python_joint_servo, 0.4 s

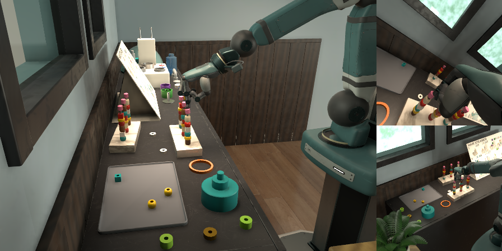R joints 17 -4 124 11 8, 536 -126 159, 23 2 -97, 89 -40 21, 0, tips 21 44 81, 17 47 124, 6 44 75. Torso joints 478. Base. Camera 802 690 454, -28 -88 -39, -95 31 0
arm.servo_j([0.299, -0.070, 2.169, 0.183, 0.144])
arm.gripper.move(0.000)
arm.move_thumb(0.021, 0.044, 0.081)
arm.move_index(0.017, 0.047, 0.124)
arm.move_middle(0.006, 0.044, 0.075)
torso.move(0.478)
base.move(0.000, 0.000, 0.000)

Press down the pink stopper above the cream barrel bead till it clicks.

arm.servo_j([0.299, -0.038, 2.185, 0.169, 0.139])
arm.move_thumb(0.022, 0.045, 0.081)
arm.move_index(0.017, 0.049, 0.125)
arm.move_middle(0.006, 0.044, 0.074)
torso.move(0.476)
